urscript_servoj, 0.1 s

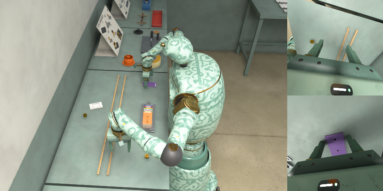R joints 76 92 -90 138 -134 87 27, 306 -370 12, 1 0 -100, -7 -100 0, 73. L joints 129 79 -111 122 136 -114 -10, 400 369 162, 0 0 -100, 100 0 0, 73. Torso joints 261. Base. Camera 246 1274 1251, 4 -77 -64, -100 -6 1
servoj([1.3323, 1.6129, -1.5688, 2.4086, -2.3325, 1.5140, 0.4694]) # right
rq_move(85) # right
servoj([2.2501, 1.3780, -1.9298, 2.1368, 2.3684, -1.9917, -0.1669]) # left
rq_move(85) # left
set_torso([0.261])
set_base([0.000, 0.000, 0.0000])

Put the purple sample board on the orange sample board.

servoj([1.3308, 1.6140, -1.5698, 2.4099, -2.3334, 1.5123, 0.4707]) # right
rq_move(178) # right
set_base([0.000, 0.000, -0.0001])
